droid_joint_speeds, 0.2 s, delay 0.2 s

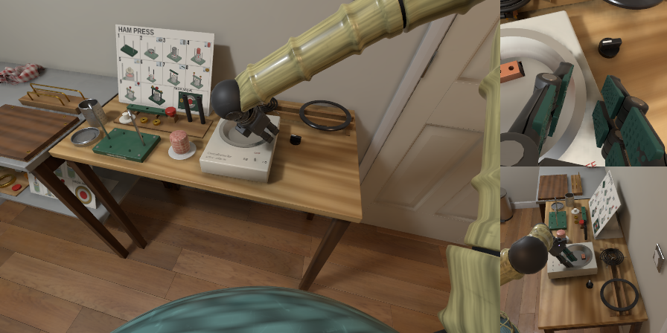R joints 128 23 50 120 80 82 144, 694 -112 946, 46 -45 -77, -78 -62 -10, 34. Torso joints 553. Camera 130 -8 1400, 68 -6 -73, -9 -100 0

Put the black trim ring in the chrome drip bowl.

[0.13, 0.37, -0.15, 0.11, -0.47, -0.35, -0.75, 0.70, -0.001]
